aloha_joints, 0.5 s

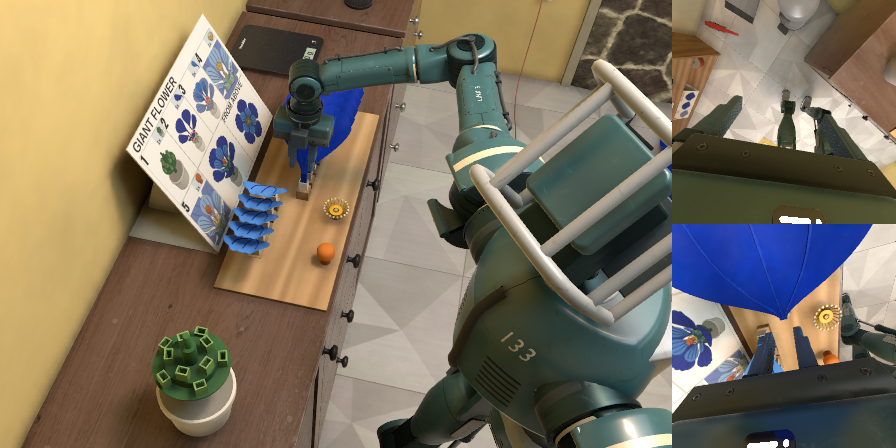R joints 98 110 -110 97 89 -76 103, 255 -596 125, 3 4 -100, -91 42 -1, 27. L joints 104 56 -90 114 -78 97 -122, 407 235 297, 0 0 -100, 0 -100 0, 110. Torso joints 442. Base. Camera 467 447 1242, -17 -61 -78, -98 21 5
[1.821, 0.984, -1.579, 1.982, -1.364, 1.697, -2.131, 1.00, 1.708, 1.912, -1.926, 1.696, 1.545, -1.333, 1.795, 0.24, 0.442, 0.000, 0.000, 0.000]

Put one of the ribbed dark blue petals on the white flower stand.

[1.821, 0.985, -1.579, 1.982, -1.364, 1.696, -2.131, 1.00, 1.678, 1.883, -2.015, 1.662, 1.556, -1.214, 1.785, 0.24, 0.442, 0.000, 0.000, 0.000]
